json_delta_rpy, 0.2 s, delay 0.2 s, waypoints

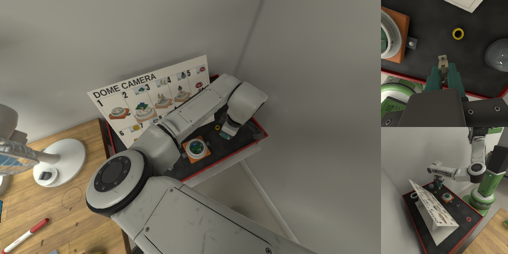R 683 -8 70, 0 0 -100, 71 -70 0, 16. Base. Head -11 64. Camera 503 183 571, 43 -8 -90, -19 -98 0

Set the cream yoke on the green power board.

{"arm": {"position": {"x": -12.0, "y": 43.1, "z": 20.0}, "rotation": {"roll": 0.0, "pitch": 0.2, "yaw": -41.5}, "grip": 0.11}, "base": {"forward": 0.3, "left": 0.2, "turn_left": 0.0}, "head": {"pan": 0.0, "tilt": -0.1}}
